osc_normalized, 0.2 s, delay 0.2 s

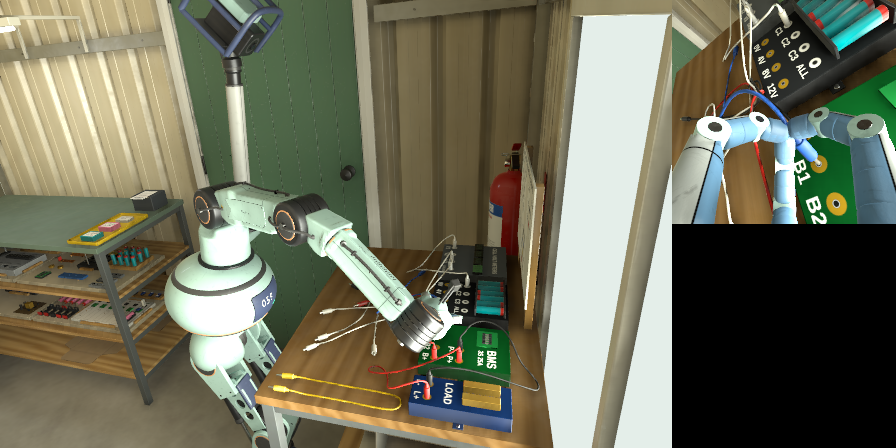R 601 -112 83, 3 88 -48, 44 -45 -78, 0, tips 0 -4 133, 10 6 133, -7 5 132. Base. Camera 714 -1020 711, -33 86 -39, 94 32 -9

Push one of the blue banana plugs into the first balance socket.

[0.000, -0.033, 0.004, -0.111, 0.009, 0.001, 1.00, 0.000, 0.000, 0.000, 0.000, 0.000, 0.000, 0.000, 0.000, 0.000, 0.000, 0.000, 0.000]
